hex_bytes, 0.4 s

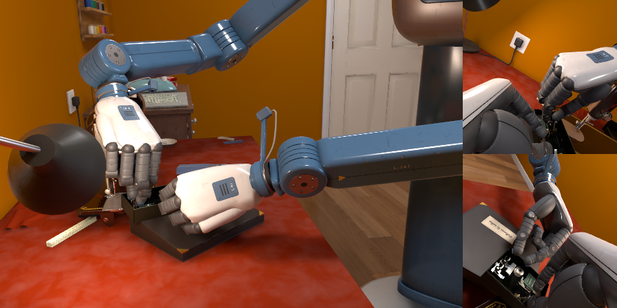R -202 316 797, -13 99 -2, 63 7 -77, 0, tips 21 52 176, 23 82 178, 9 62 106, -14 57 94, -30 55 85. L -122 321 791, -54 44 72, 79 -1 61, 0, tips 21 -51 176, 22 -82 178, 9 -62 105, -14 -57 94, -30 -55 85. Camera 402, -1 28 96, 100 2 0

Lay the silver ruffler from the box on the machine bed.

84F81E800800800801FC67FF7F17FB8008008008008008008008008008008008008018008027FF800800FE980C8008077F680D808800800800800800800800800800
